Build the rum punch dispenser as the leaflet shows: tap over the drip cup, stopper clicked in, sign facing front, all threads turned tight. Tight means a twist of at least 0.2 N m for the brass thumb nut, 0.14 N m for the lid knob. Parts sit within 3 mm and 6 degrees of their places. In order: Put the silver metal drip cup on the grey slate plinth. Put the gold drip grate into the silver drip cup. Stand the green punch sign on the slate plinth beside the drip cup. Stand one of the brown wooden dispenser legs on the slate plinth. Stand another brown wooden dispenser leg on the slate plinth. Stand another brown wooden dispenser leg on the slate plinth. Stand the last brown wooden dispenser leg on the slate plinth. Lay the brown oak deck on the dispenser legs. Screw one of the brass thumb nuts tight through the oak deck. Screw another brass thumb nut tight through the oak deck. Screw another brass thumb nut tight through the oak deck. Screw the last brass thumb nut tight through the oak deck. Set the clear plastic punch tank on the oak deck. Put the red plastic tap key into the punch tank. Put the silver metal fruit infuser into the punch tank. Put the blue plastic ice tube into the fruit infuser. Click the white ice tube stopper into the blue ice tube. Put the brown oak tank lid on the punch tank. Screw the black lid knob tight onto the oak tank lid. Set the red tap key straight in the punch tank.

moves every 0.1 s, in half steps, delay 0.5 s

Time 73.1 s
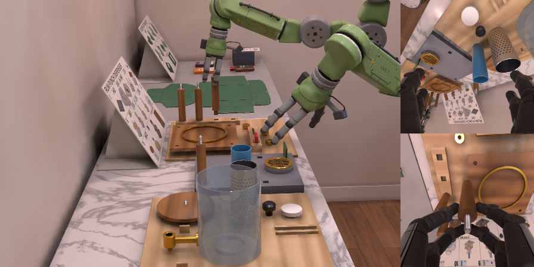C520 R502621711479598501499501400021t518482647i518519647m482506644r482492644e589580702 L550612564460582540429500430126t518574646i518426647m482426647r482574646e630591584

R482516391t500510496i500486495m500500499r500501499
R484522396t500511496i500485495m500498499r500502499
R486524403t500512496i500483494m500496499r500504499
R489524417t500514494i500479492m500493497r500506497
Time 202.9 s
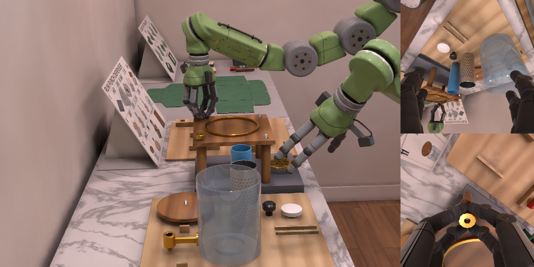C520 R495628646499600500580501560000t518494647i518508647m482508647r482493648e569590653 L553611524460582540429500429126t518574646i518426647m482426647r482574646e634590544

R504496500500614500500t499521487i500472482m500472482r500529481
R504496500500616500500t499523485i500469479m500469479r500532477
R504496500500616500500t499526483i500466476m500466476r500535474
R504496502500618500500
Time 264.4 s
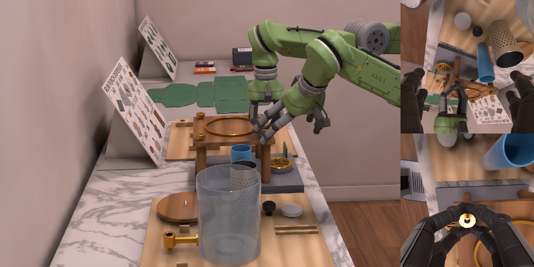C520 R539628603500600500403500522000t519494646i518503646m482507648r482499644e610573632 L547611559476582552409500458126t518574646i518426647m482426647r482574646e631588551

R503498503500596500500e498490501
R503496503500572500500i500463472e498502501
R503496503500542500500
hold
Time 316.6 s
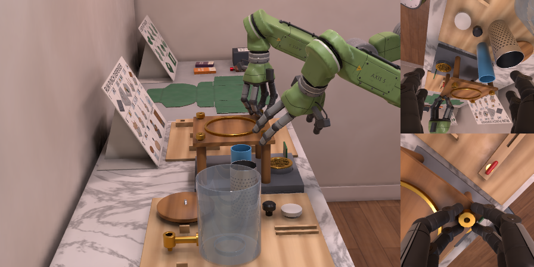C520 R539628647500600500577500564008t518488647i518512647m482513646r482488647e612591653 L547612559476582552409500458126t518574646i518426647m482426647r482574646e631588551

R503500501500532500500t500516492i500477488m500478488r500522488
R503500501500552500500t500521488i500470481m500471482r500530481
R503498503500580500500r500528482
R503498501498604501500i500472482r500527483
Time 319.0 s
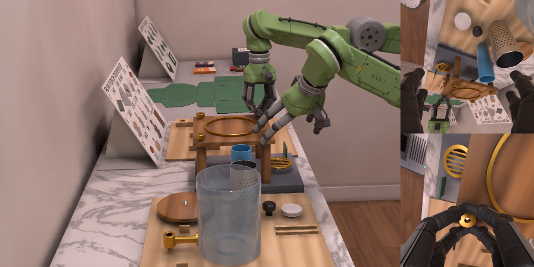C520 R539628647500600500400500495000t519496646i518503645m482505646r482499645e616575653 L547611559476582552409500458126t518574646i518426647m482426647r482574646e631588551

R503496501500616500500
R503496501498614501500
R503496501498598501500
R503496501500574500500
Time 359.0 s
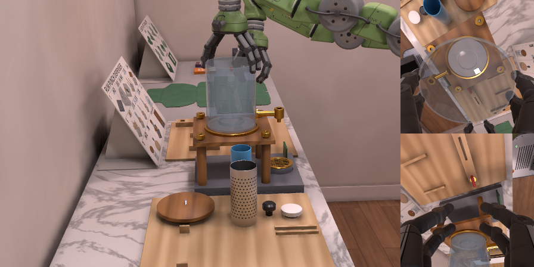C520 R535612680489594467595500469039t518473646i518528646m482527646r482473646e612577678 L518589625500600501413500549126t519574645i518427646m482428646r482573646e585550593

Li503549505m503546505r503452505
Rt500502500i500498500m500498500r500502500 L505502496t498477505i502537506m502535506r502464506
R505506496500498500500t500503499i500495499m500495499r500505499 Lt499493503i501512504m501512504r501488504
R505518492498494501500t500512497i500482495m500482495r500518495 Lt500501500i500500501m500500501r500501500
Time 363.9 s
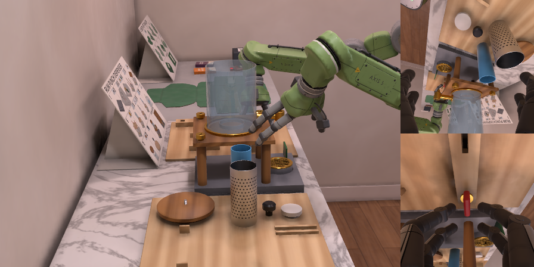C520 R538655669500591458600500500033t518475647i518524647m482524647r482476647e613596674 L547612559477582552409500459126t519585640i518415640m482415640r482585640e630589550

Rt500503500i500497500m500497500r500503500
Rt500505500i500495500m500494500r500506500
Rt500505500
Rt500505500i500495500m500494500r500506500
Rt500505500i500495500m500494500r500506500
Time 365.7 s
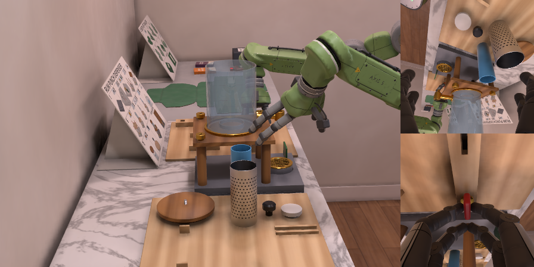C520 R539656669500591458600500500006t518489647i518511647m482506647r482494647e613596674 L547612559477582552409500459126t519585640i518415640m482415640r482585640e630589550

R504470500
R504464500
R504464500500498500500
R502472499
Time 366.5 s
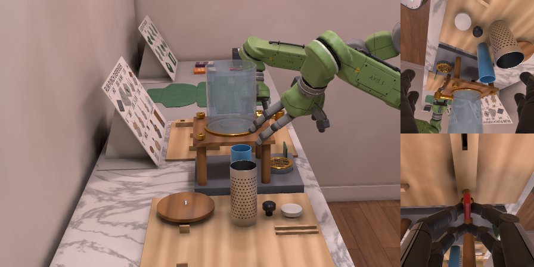C520 R539649669500591458600500500004t519490646i518511646m482505646r482495646e614594674 L547612559477582552409500459126t519585640i518415640m482415640r482585640e630589550

hold
R505490496
R507480491
R514466486
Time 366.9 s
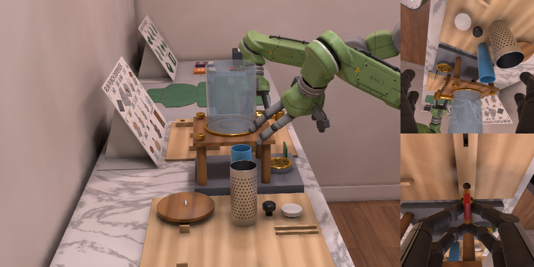C520 R539646669500591458600500501004t519490646i518511646m482505646r482495646e613593674 L547612559477582552409500459126t519585640i518415640m482415640r482585640e630589550

R521452483499502498500
R529434474
R533422464
R533420447
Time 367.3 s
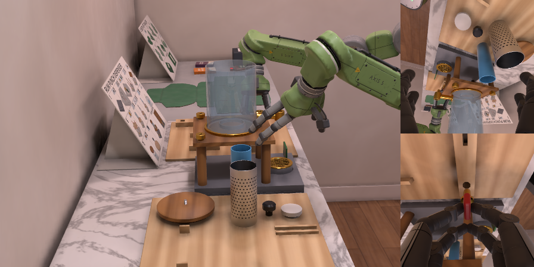C520 R539644668500591458600500501004t519490646i518511646m482505646r482495646e614593674 L547612559477582552409500459126t519585640i518415640m482415640r482585640e630589550

R530424428
R525430415497500499500
R521438409e516456464 Le497502499
R516448406
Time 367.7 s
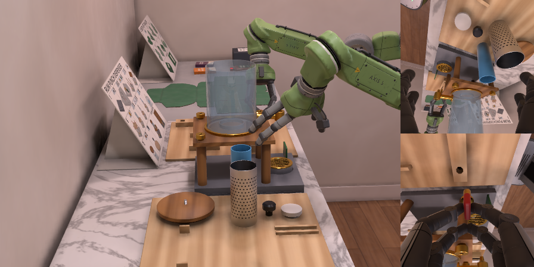C520 R545629661500591458600500499004t519490646i518511646m482505646r482495646e618590671 L547612559477582552409500459126t519585640i518415640m482415640r482585640e630589550

R511454412
R511466421497500499500
R507468433 L503498501
R505476447498500501500
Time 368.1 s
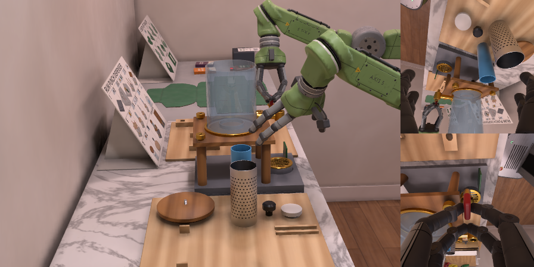C520 R549616646499591458600500499004t519490646i518511646m482505646r482495646e623582663 L547612559477582552409501459126t519585640i518415640m482415640r482585640e630589550

R503482458
R505488473
R505492485
R502496495
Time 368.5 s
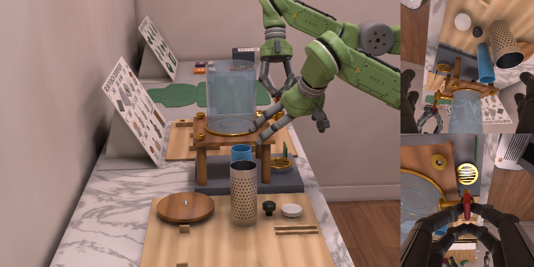C520 R551608628500590457600500499004t519490646i518511646m482505646r482495646e624578656 L547612559477582552409500459126t519585640i518415640m482415640r482585640e630589550

R502498499i501476488
Ri501476488
Ri501476488
Ri501476488
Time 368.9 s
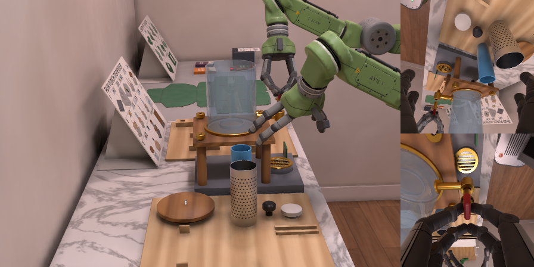C520 R551606621499590457600500499004t519490646i518511646m482505646r482495646e623577654 L547612558477582552409500459126t519585640i518415640m482415640r482585640e630589550

R503502503i501476488
R504508505499500503500i502476488
R504512505i502476488
R505514502i502476488
R503512503i502476488
R503508501i502476488
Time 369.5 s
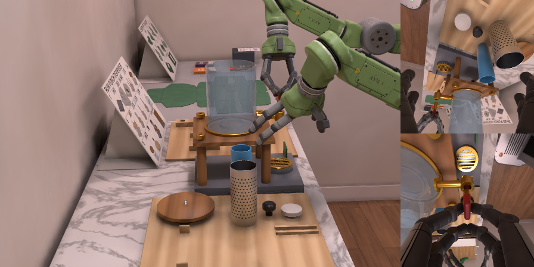C520 R551606621500590457600500499004t519490646i518510646m482505646r482495646e623577654 L547612559477582552409500459126t519585640i518415640m482415640r482585640e630589550

R503504501i502476488
Ri502476488
Ri502476488
Ri502476488
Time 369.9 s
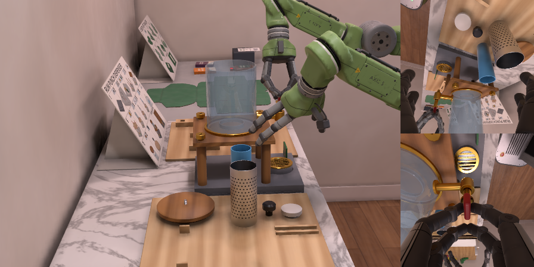C520 R551609621499590456600501499004t519490646i518510646m482505646r482495646e624580654 L547612559477582552409500459126t519585640i518415640m482415640r482585640e630589550

Ri502476488
R503500501i502476488
R503504501i502476488
R503510501i502476488
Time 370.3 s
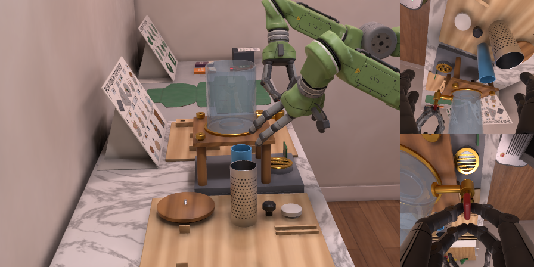C520 R551610621499590456600501499004t519490646i518510646m482505646r482495646e624580654 L547612559477582552409500459126t519585640i518415640m482415640r482585640e630589550

R503516501i502476488
R503518503i502476488
R503512503i502476488
R503506501i502476488
Ri502476488
Ri502476488
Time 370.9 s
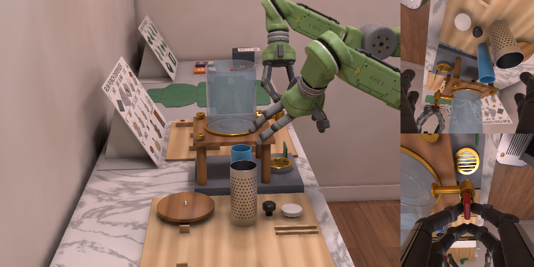C520 R551612621499590456600501499004t519490646i518510646m482505646r482495646e624582654 L547612559477582552409500459126t519585640i518415640m482415640r482585640e630589550

Ri502476488
Ri502476488
Rt500510496i501486494m500488494r500512494 L501498502t500495503i500507504m500505503r500493504
R503500501t500501500i500499500m500499500r500501500 L492500501498502501500t500490506i500512506m500511506r500487506
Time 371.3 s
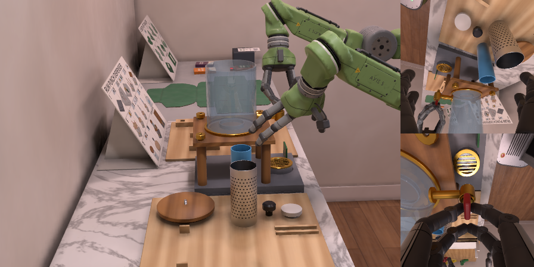C520 R551614621499590456600501499004t519490646i518510646m482505646r482495646e625583654 L547612559477582552409500459126t519585640i518415640m482415640r482585640e630589550

Rt500499500i500501500m500501500r500499500 L481504501495504498500t500489506i500513505m500512506r500486505
Rt500499500i500501500m500501500r500499500 L465506503490506497500t500491504i500512503m500511504r500488503
R503500501t500498499i500501499m500502499r500498499 L449510502485508495500t500493502i500509501m500509502r500491501
Rt500498499i500502499m500502499r500498499 L434512502483510494500t500495501i500511501m500511501r500489501
Rt500492500i500508500m500510500r500490500 L430512501481512494500t500495500i500513500m500513500r500487500
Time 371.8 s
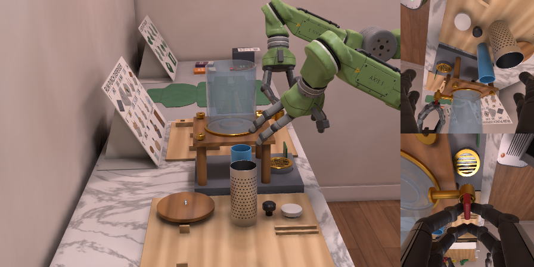C520 R551614621499590456600501499005t519490647i518511646m482506646r482494646e625583654 L547612559477582552409500459126t519581642i518420643m482419642r482580643e629589550

Rt500488500i500512500m500515501r500485501 L434510502481510496500t500494500i500513500m500512500r500488500
R503492503t500491500i500509500 L444508504484508498500t500490500i500511500m500512500r500490500
R505484502i500505500 L456506504487506499500t500490500i500506500m500505500
R505476502t500499500 L471504503489506500500t500491500m500505500
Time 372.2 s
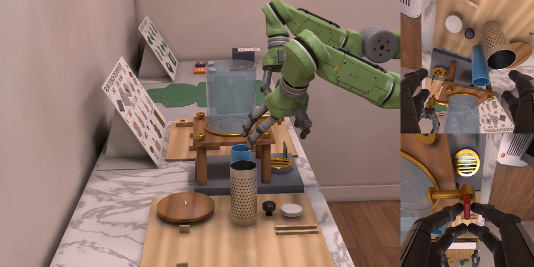C520 R551614621499590456600501499010t519487646i518513646m482508645r482492645e625583654 L536615558484588546406501465119t519570647i518434646m482433647r482565646e616586549

R505470502m500502500r500498500 L484502502t500492500m500503500r500498500
R505472509498502501500 L492500501496500501500t500497500i500510500m500511500r500490500
R509480522496508501500 Lt500501500i500501500m500501500r500499500
R513486544494512500500 L503498501498500501500t500498500m500499500
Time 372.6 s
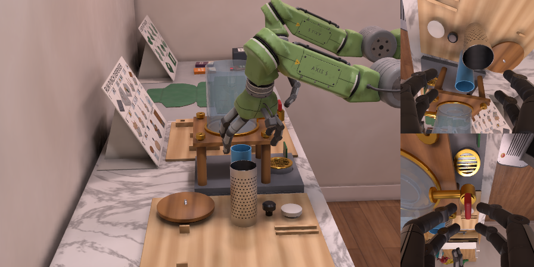C520 R551613621499590456600501499031t519477646i518523646m482522646r482478646e625582654 L523617559490593536404501472095t519559647i518448646m482447647r482552647e603581550

R510482565492512501500
R502476585492514501500
R491470600493514498500
R481464606493514498500
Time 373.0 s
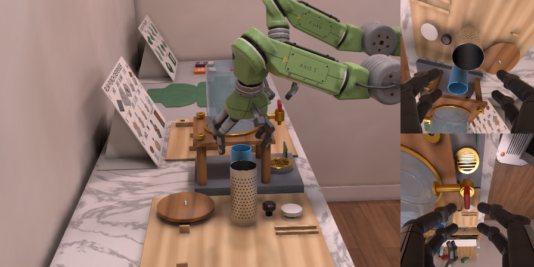C520 R552607624496589455600502495031t519476646i518523646m482524646r482476647e626580655 L520618558491594534404500474085t519554647i518453647m482452647r482547647e600580550

R472460607492514501500
R467460605494514500500
R466460601494514500500 L502498499
R466462590494512502500
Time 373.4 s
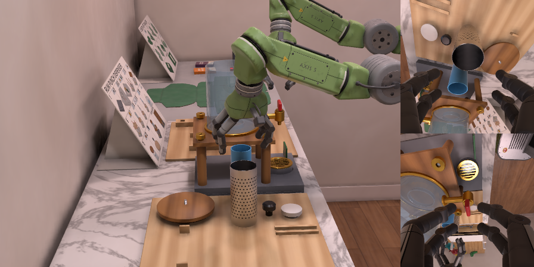C520 R551603640492587451599501486031t519476646i518523646m482524646r482476647e628577663 L520618559491594533404500474085t519551647i518450646m482450647r482550647e600580550

R470466578496510501500
R475470563498508501500
R482476549499508503500
R488482537499506503500
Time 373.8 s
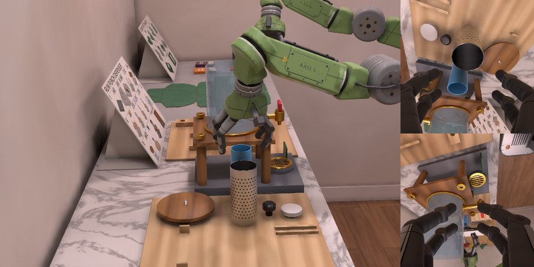C520 R543594665486583447597500475031t519476646i518523646m482524646r482476647e622568674 L520618559491594533404500474085t519551647i518450646m482450647r482550647e600580550

R491486523499504503500
R498492511
R501496504
hold
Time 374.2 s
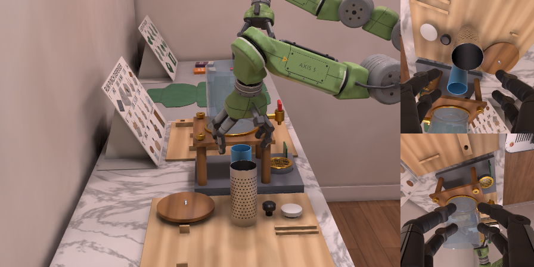C520 R537588677483582446595500470031t519476646i518523646m482524646r482476647e616561682 L520618559491594533404500474085t519551647i518450646m482450647r482550647e600580550

hold
R504500499
hold
hold
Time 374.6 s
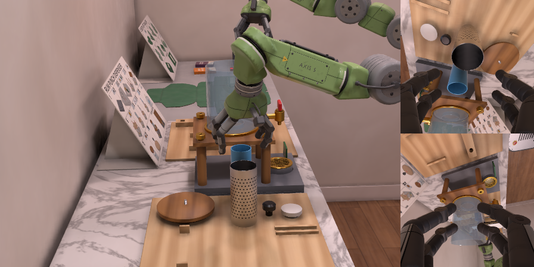C520 R536587680482582445595500468031t519476646i518523646m482524646r482476647e615559684 L520618559491594533404500474085t519551647i518450646m482450647r482550647e600580550

L502498499
R504500499 L499498498
hold
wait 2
L504506500
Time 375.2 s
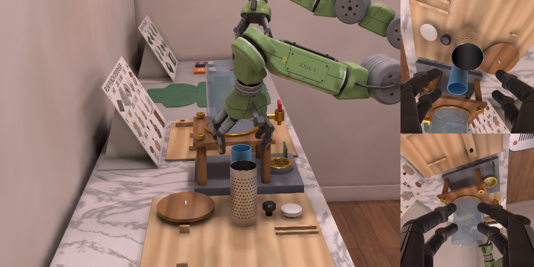C520 R536587680482582445595500468031t519476646i518523646m482524646r482476647e615560684 L520618559491594533404500474085t519551647i518450646m482450647r482550647e599580550

L505516502
L505532502
L505542502
L504542500
L504536500
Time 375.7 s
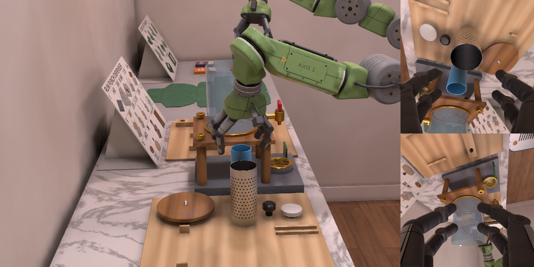C520 R536587680482582445595500468031t519476646i518523646m482524646r482476647e615560684 L519618558491594533404500474085t519551647i518450646m482450647r482550647e599580550

L504524500
L504514500
hold
L502500499
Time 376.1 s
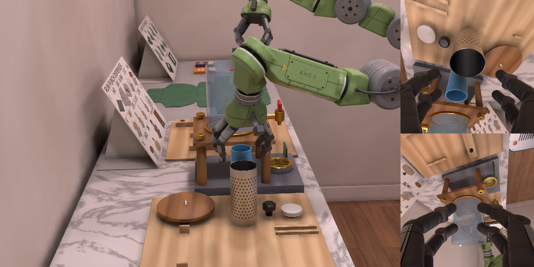C520 R536587680482582445595500468031t519476646i518523646m482524646r482476647e615560684 L520626559491594533403500474085t519551647i518450646m482450647r482550647e600585550

hold
hold
Lt500497500i500503500m500503500r500497500
Lt500491500i500509500m500508500r500492500
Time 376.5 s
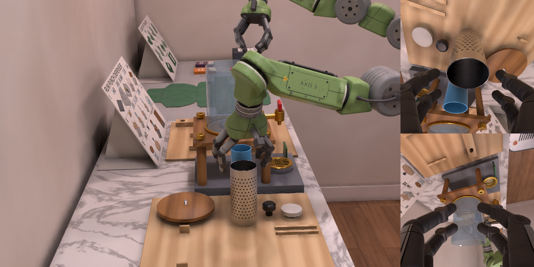C520 R536587680482582445595500468031t519476646i518523646m482524646r482476647e615560684 L520631559491594533404500474085t519551647i518450646m482450647r482550647e601587550

Lt500488500i500512500m500512500r500488500
Li500512500m500512500r500488500
Lt500494500i500505500m500505500r500495500
Lt500496500i500505500m500505500r500495500
Lt500500499i500502500m500502500r500498500
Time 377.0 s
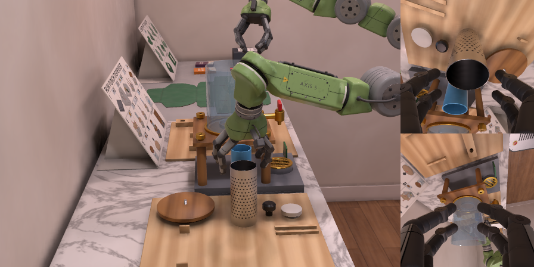C520 R536587680482582445595500468031t519476646i518523646m482524646r482476647e615560684 L520631559491594533404500474079t519548647i518453646m482452647r482547647e601587550

Lt500496499i500508499m500507499r500493499
Lt500493499i500513498m500511498r500489498
Lt500490499i500515498m500513498r500487498
hold
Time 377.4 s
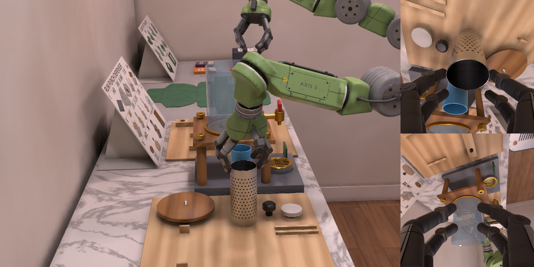C520 R536587680482582445595500468031t519476646i518523646m482524646r482476647e615560684 L520631559491594533404500474060t519539647i518462647m482463647r482537647e601587550

L504494500t500487499i500516498m500508499r500492499
L504488500t500490499i500513498m500501500r500499500
L502482499t500493499i500511499m500497501r500503501
L502476499t500495499i500509499m500494501r500506501
L504472499i500508499m500493501r500507501
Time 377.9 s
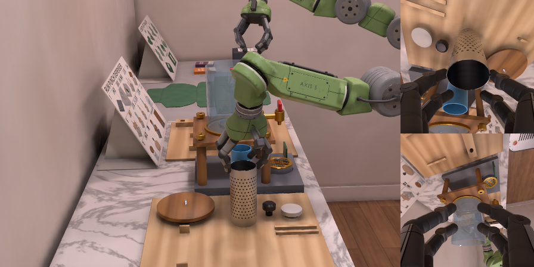C520 R536587680482582445595500468031t519476646i518523646m482524646r482476647e615560684 L520631559491594533404500474058t519538647i518464646m482474645r482525645e601587550

L504472500t500496499i500507499
L503478501i500506500m500496501r500504501
L503484501i500507499
Lt500492499i500511498m500503499r500497499
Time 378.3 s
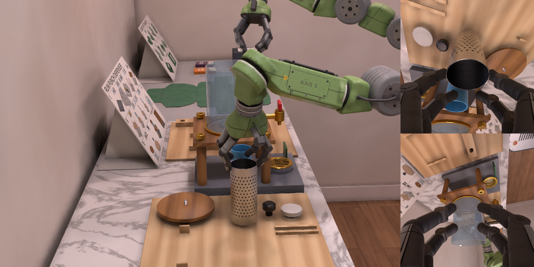C520 R536587680482582445595500468031t519476646i518523646m482524646r482476647e615560684 L520628559491594533404500474058t519538647i518463647m482476645r482523645e601586550

Lt500491499i500513498m500506499r500494499
Li500513498
Li500512498m500503500r500497500
L502496499t500494500i500509499m500498501r500502501
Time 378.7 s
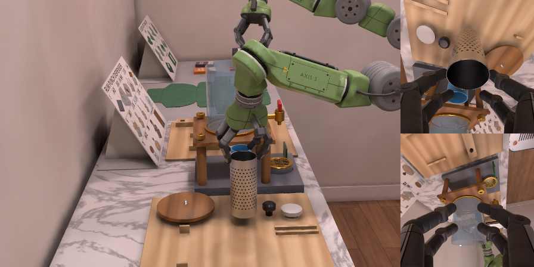C520 R536587680482582445595500468031t519476646i518523646m482524646r482476647e615560684 L520623559491594533404500474059t519538646i518463647m482470646r482530646e600584550

L500488500t500495500i500507499m500495501r500505501
L497478503498502501500t500496500m500495501r500505501
L488462507498504501500i500506499m500496500r500504500
L481446512498506501500t500496499i500505499m500497500r500503500
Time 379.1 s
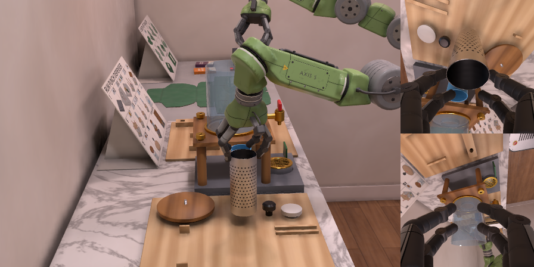C520 R536587680482582445595500468031t519476646i518523646m482524646r482476647e615560684 L520623559491594533404500474058t519538647i518463647m482475645r482524645e600583550

L475426518496506500500i500506499
L471410524496506500500t500493499i500510498m500503499r500497499
L471400530496508501500t500490499i500514498m500508499r500492499
L474396538496508501500t500489498i500517497m500510498r500490498
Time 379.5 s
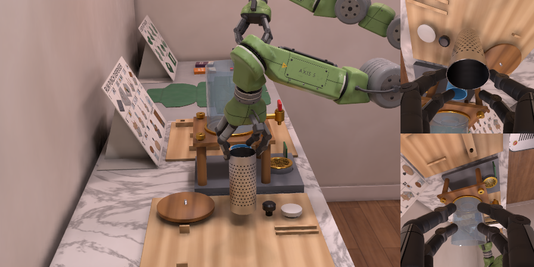C520 R536587680482582445595500468031t519476646i518523646m482524646r482476647e615560684 L518619559491594533403499475059t519538647i518463647m482471646r482529646e598580550

L478394543496506501500i500515498m500506499r500494499
L482394548498506501500t500492499i500512498m500499500r500501500
L488396552500504500500t500494500i500510499m500495501r500505501
L492400557500504500500t500496500i500508499m500494501r500506501
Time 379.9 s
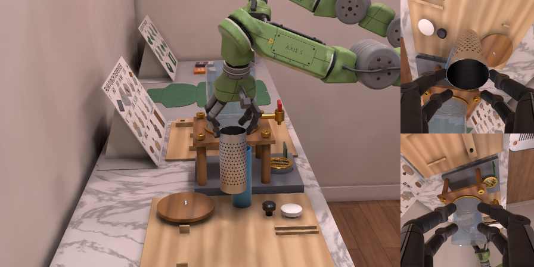C520 R536587680482582445595500468031t519476646i518523646m482524646r482476647e615560684 L512602564493595531402499480058t519538647i518463647m482472646r482528646e590565553

L496402562500504500500i500507499m500494501r500506501
L500404566502504499500t500496499i500506499
L504408571m500496501r500504501
L508412576504502500500t500495499i500508499m500499500r500501500
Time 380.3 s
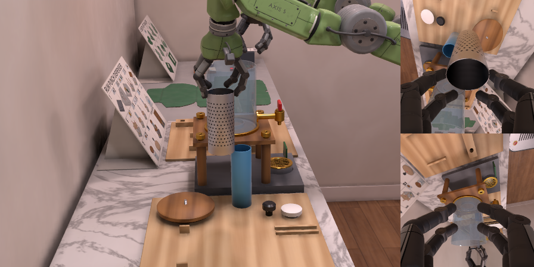C520 R536587680482582445595500468031t519476646i518523646m482524646r482476647e615560684 L507580574494595530401499484058t519538647i518463647m482476645r482524645e584545558

L514418580t500492499i500512498m500505499r500495499
L521424584504500500500t500489498i500515497m500509498r500491498
L527434588504498500500i500516497
L531446591504498500500t500491499i500513498m500503500r500497500
